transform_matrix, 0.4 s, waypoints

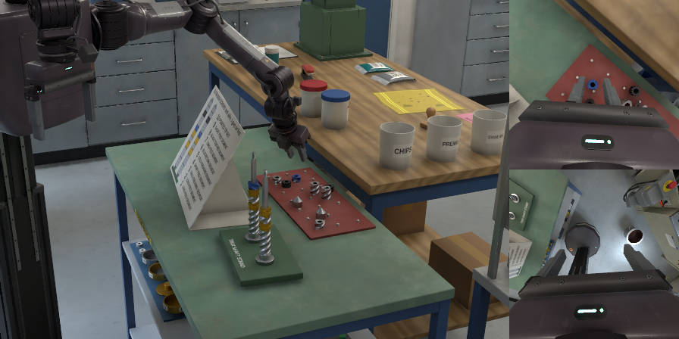R 396 -199 468, 0 0 -100, 0 -100 0, 110. L 340 691 91, -1 50 -86, 100 2 0, 34. Base. Camera 1398 -1026 924, -53 75 -40, 82 58 0
right matrix: 1.000 0.000 -0.001 0.396 0.000 -1.000 -0.001 -0.199 -0.001 0.001 -1.000 0.468; gripper: 0.110
left matrix: -0.020 1.000 -0.014 0.340 0.864 0.024 0.502 0.691 0.503 -0.002 -0.865 0.091; gripper: 0.034
base: 0.000 0.000 0.000

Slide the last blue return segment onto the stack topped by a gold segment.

right matrix: 1.000 0.000 -0.001 0.396 0.000 -1.000 0.000 -0.199 -0.001 0.000 -1.000 0.468
left matrix: -0.019 1.000 -0.014 0.339 0.864 0.023 0.502 0.691 0.502 -0.002 -0.865 0.027
